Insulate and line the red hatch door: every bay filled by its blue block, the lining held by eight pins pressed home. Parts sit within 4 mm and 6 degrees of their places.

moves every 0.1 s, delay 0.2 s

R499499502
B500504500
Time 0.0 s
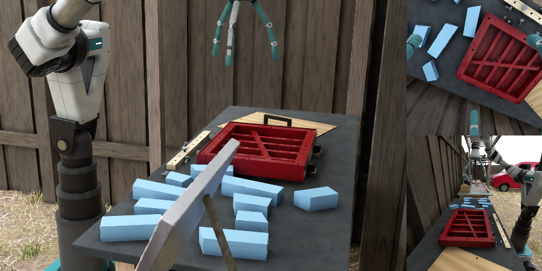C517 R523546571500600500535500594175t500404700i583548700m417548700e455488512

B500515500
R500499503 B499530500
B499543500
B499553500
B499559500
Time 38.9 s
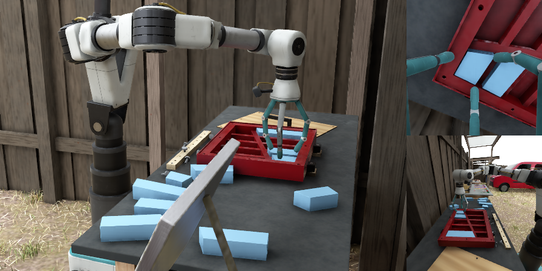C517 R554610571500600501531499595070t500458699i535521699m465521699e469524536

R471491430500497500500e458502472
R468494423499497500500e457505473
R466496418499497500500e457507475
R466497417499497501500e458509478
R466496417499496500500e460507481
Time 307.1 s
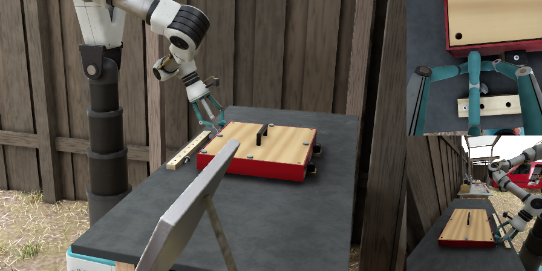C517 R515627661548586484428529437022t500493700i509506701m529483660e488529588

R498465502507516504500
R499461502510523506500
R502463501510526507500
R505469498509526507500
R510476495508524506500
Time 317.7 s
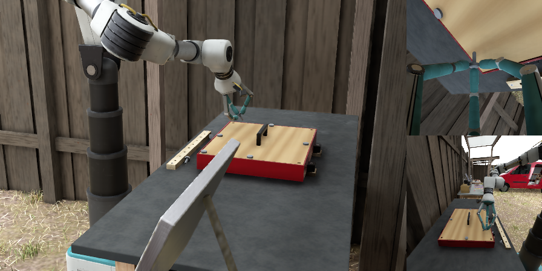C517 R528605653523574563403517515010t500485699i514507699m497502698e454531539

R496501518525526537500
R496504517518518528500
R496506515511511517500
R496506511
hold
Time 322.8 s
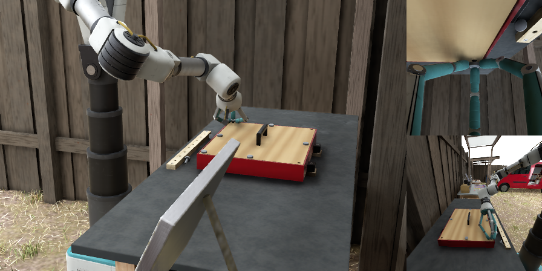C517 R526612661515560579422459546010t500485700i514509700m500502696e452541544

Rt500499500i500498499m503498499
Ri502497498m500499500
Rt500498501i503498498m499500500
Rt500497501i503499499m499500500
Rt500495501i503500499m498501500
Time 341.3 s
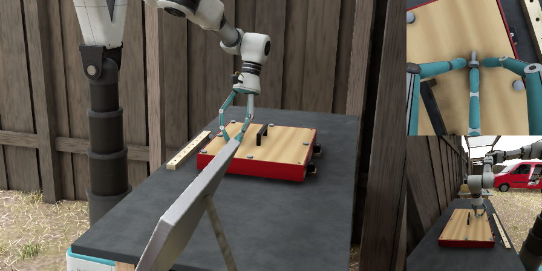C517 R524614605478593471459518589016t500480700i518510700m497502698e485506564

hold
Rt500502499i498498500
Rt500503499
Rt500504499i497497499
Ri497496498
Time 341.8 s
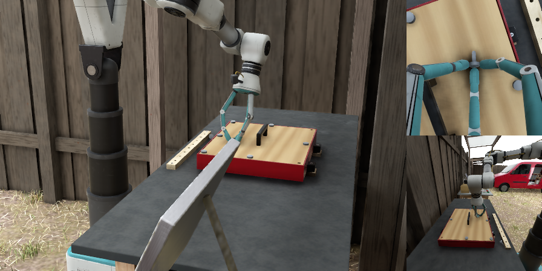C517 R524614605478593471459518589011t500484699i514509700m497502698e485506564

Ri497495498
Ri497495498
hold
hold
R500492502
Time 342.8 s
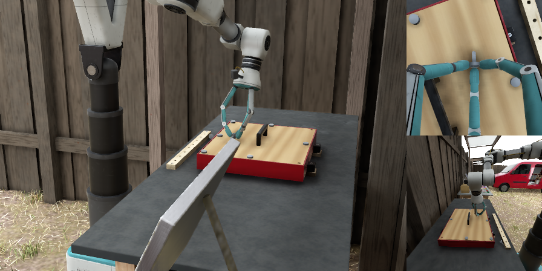C517 R525608606480594473459517590010t500485700i514508699m497502698e484502561

R515481477519500489500
R525487461526500484500
R536492445535500478500
R542497434542499474500
R546499428544499471500e419529445
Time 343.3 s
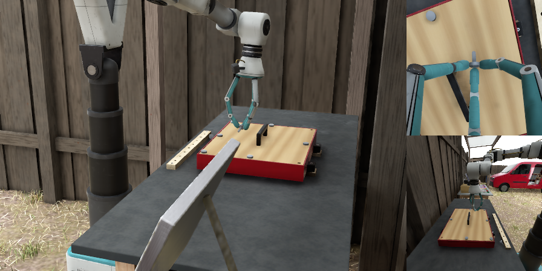C517 R535601596499600507459493591010t500485700i514508699m497502698e468499541

R547501427543500470500
R546502431540501471500
R544504436536501473500
R539507445530501476500e499557517
R532511456523501482500e516550527
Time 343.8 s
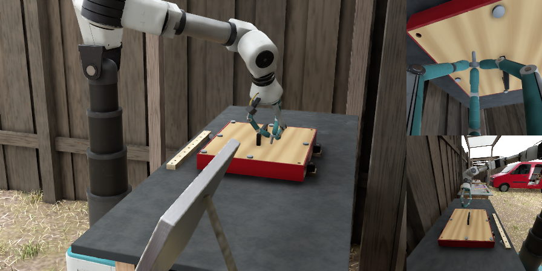C517 R555601571532574559450460577010t500485700i514508699m497502698e445514527

R522514470515501488500
R514517481508501493500
R507514490
R503509496501500498500
hold
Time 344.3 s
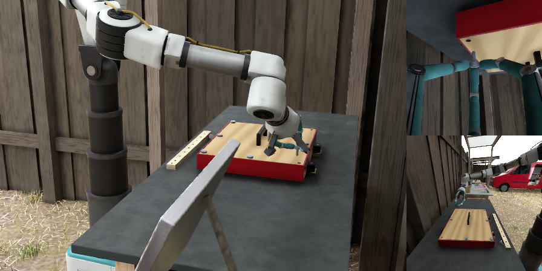C517 R564606561542557571445454570010t500485700i514508699m497502698e452528536

hold
hold
hold
R499500502501502502500
R500502502502503503500
R500504502502503503500
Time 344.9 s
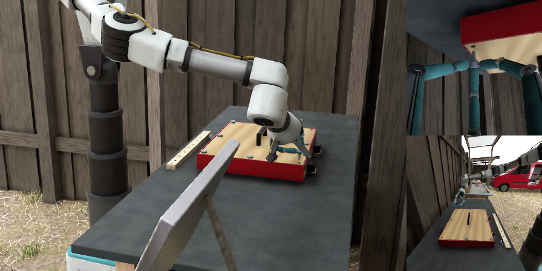C517 R565606561542557571445454570010t500485700i514508699m497502698e453529538

R499505502
R499505502
R498504501
R499502501
hold
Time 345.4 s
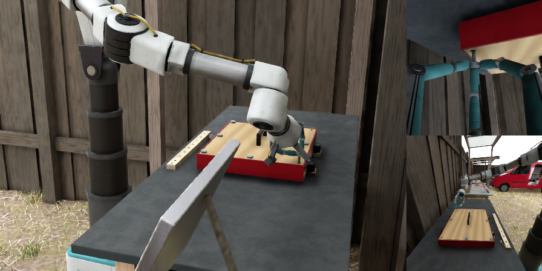C517 R565609561542557571448451570010t500485700i514508699m497502698e454531539

hold
hold
hold
hold
R498498502
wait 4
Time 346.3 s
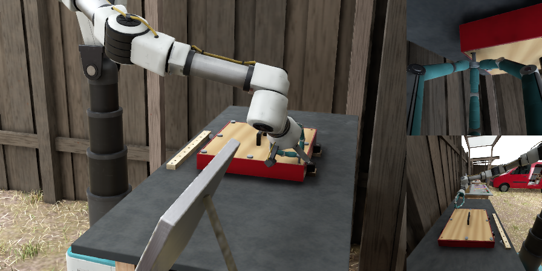C517 R565609561542557571448451570010t500485700i514508699m497502698e455531539

Rt500499500i499500500
R499500502
R499501502i499499500
R498502503t500502500i499498500
Rt500503499i499497500
Rt500504499
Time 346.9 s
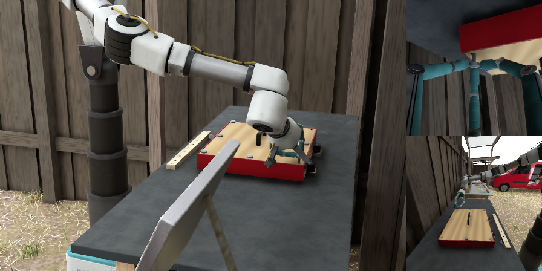C517 R565610561542557571448451570011t500483700i514508700m497502698e455531540

hold
hold
R498504501
R498509500
R498509501
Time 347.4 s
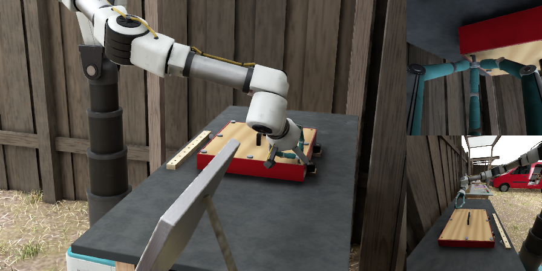C517 R565610561542557571448451570010t500485699i514509700m497502698e455531540

Rt500498501i499498499
Rt500496501i500496498m501498499
Rt500495501i500494497m502497499
Rt500495501i500492497
R498502501t500494502i499492499
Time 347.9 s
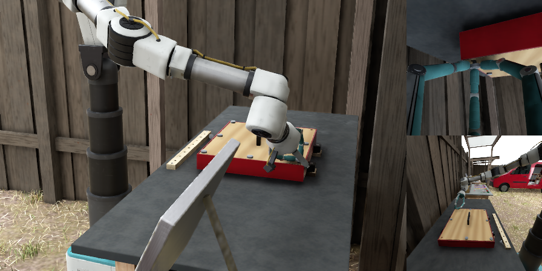C517 R565612561542557571448451570010t500485699i514509699m497501698e456532542

Rt500498501i499497500m501499500
Rt500501500i499502500m500501500
Rt500499500i500502500m499501500
Rt500498500i502501500m498501500
Rt500496500i503500500m497501500
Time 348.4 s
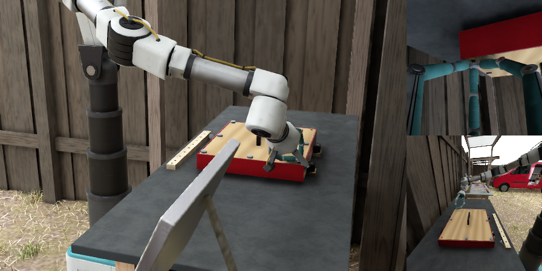C517 R565613561542556571448451570011t500485699i514509699m497502698e456532542

Rt500495500i503501500m497501500
Rt500491501i504502500m490506501
Rt500490501i502501500m489507501
Rt500488502m491505501
Rt500488503i499499501
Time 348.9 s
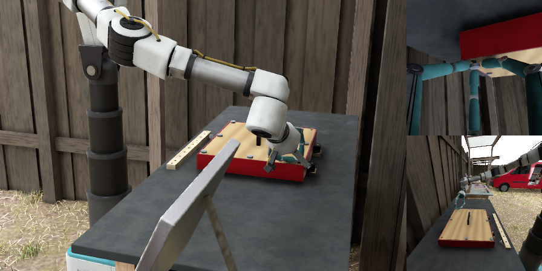C517 R565613561542556571448451570021t500484698i519511699m489506698e456533542

R498498500499500501500t500488503m498501501
R499493500497500502500t500487503
R500487501489500507500t500487503
R501484504477500514500t500488503e498464481
R502481509466500521500t500498501e511448485
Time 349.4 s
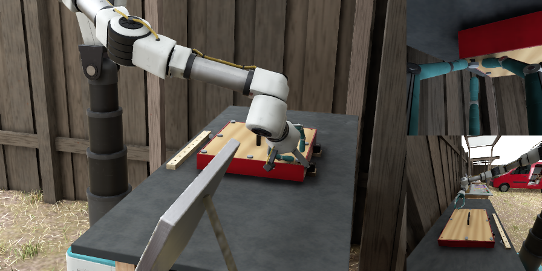C517 R564612561541558570448452571030t500478699i518510700m482510700e455531540

R503480513457500526500t500508499e528440500
R504482514453500527500t500510499e547445520
R505483513452501527500t500506499e558454539
R506485510457501524500e559467551
R504488506470501516500
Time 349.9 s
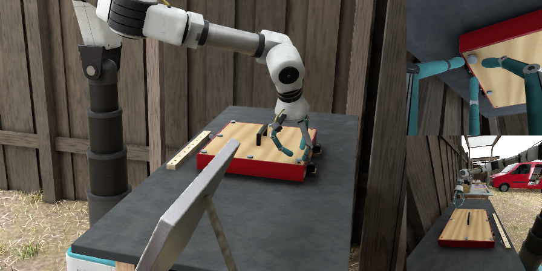C517 R564608562517593532458477588030t500478700i518510700m482510700e466510541

hold
hold
hold
R499498501
Rt500502500i498499500m501499500
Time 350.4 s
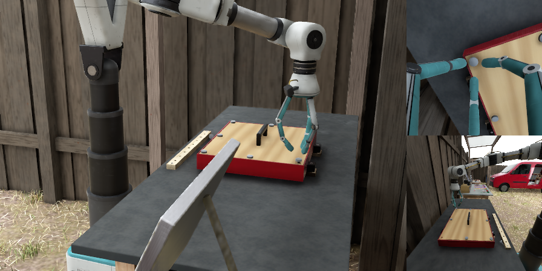C517 R564605561500600500461500592029t500479700i518510700m482510700e476505550

R500500502t500508500i493496500m506497500
R500502502t500512500i490494500m510494500
R500504501t500507498i491495497m509495497
R500505501t500502500i498499500m501500500
R500506501t500501500i499500500m500500501
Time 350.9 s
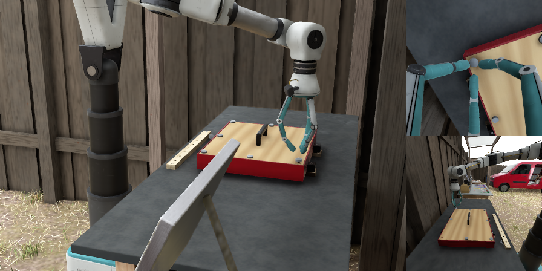C517 R564606561500600500461500592007t500490699i508505699m491505699e477505551

R499506501t500512496i486492494m514492495
R499507501t500502500i499499500m502499500
R499507501t500504499i495497498m505497498
R499507502t500497501i503502501m498502501
R499506502t500498501i502501501
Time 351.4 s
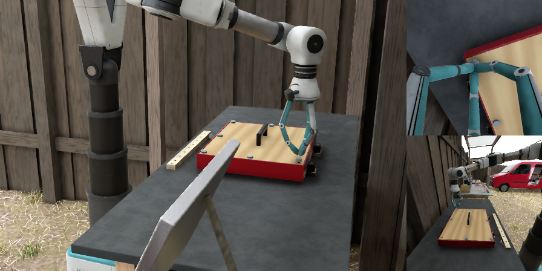C517 R565609561500600500461500592001t500493699i505503698m494503699e477507552

R499508502m498501501
R499512501
R499517501
R500522501i501500502
R500523501i503502502
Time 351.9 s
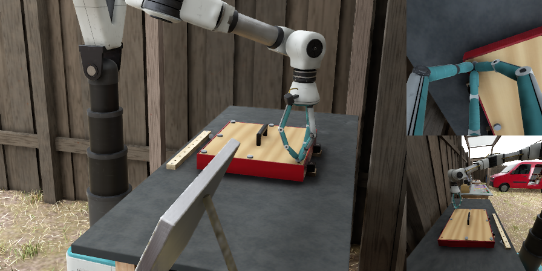C517 R565611561500600500461500592004t500491700i507504698m492504699e478509553

Rt500504498i500500501m506497498
R499512501t500507497i495497500m509495496
R498503501t500507498i495497501m509495497
R498500501
R498500501t500507498i494496500m510494496
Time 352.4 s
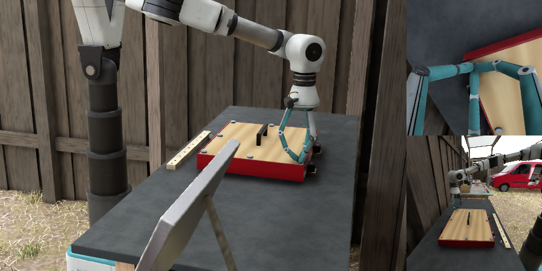C517 R565613561500600500461500592003t500492698i506504695m493504699e478511555

Rt500508497i495496499m511493495
R497500502t500509497i494496498m512492495
Rt500510496i493496497m514492494
Rt500511496i492495497m515491493
R498497502e503497502
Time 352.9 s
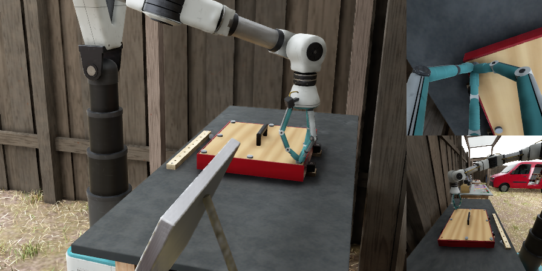C517 R565613561500600500461500592000t500493699i503502696m493505699e477510553

R498489502t500503498i500499500m507495496
R498478502t500492500i510505502m496502499
R498464501t500486501i515508503m489507501
R498457502m488507502
R499458501t500494501
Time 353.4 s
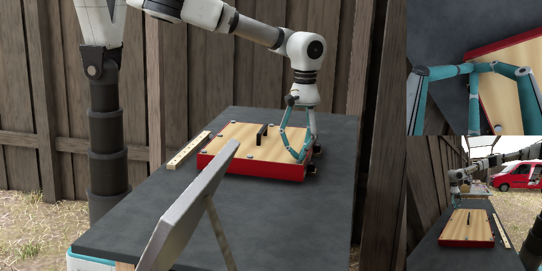C517 R565610561500600500461500592008t500488698i508505697m492504698e477507552

R499466502
R499478502
R499489501
hold
hold
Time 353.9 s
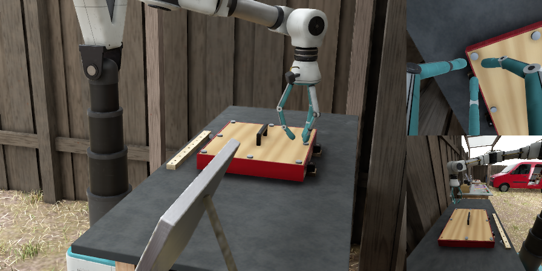C517 R565596561500600500461500592028t500479699i517510699m482510699e475501549

hold
hold
B500506500
B499520500
B498535500
B497543500
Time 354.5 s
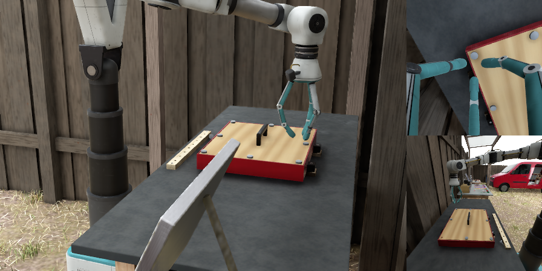C517 R565596562500600501461499592028t500479700i517510699m482510699e477501552

B497541500
B498529500
hold
hold
hold
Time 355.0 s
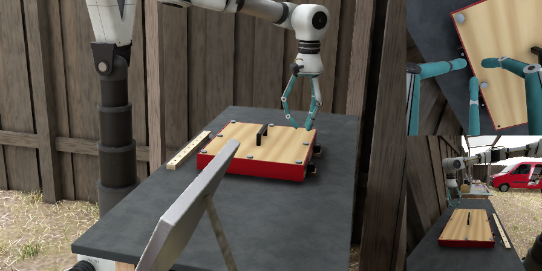C517 R572595584500600499461501592028t500479700i517510699m482510699e482501569

hold
hold
hold
hold
hold
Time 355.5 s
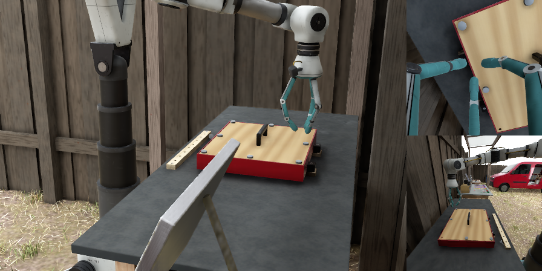C517 R570596578500600501461499592028t500479700i517510699m482510699e481501567

hold
hold
hold
R492498509t500503500i498499500m503499500 B500500500
R484497519500498500500t500507498i492496498m508495498
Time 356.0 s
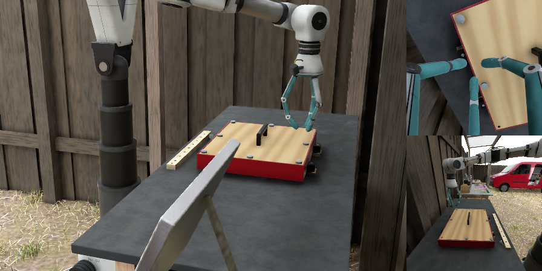C517 R570596580500600500461500592028t500479700i517510699m482510699e481501568

R472496534500491499500t500502500i499500500m501499500
R462495546500483499500t500506499i493496498m507496498
R452494557500469498500t500498501i502501501m498502501e478492477
R445493565500457497500e479491479
R441493569500447496500t500497501e480491481
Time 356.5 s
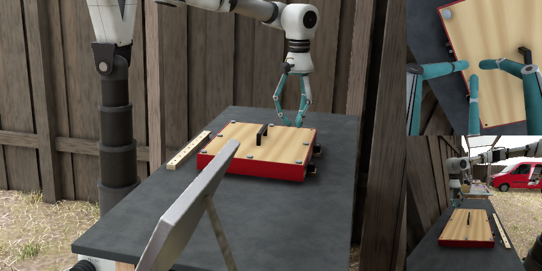C517 R560595593501600500447501585014t500486699i511506698m489506698e475499561

R440493571500443496500i502501501e486493487
R439494571499442496500m499500500
R439494572498442496500
R439493572497442495500
R439494571496442495500
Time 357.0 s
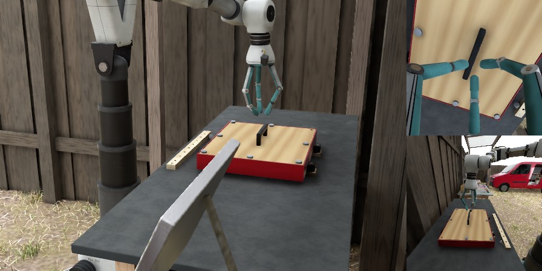C517 R539593617507600501405506532022t500483700i515509700m485509699e470496556

R442494568496444495500e514496513
R445496564496447496500e519495518
R452500557496453496500
R458506549496459497500
R466513539496465497500
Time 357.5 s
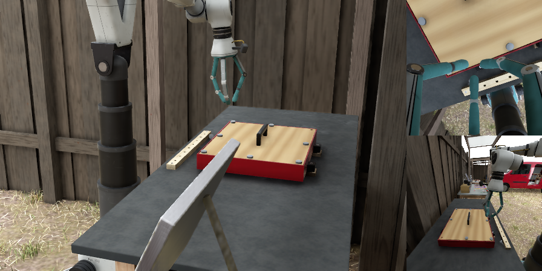C517 R515591647513599503414512450022t500483700i515509700m485509699e476495562

R474520531497470497500
R481529522497473497500
R487538515497474498500
R493548508497476498500
R497554504497479498500
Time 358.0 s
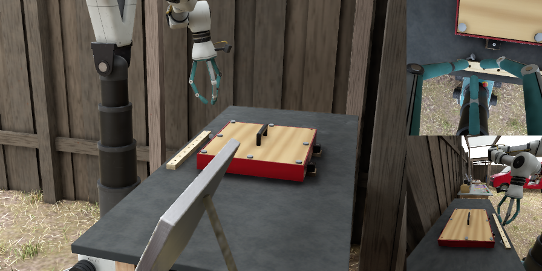C517 R505598658515599504441512420022t500483700i515509700m485509699e483500570

R499550502498485498500
R500540502
R500525502
hold
hold
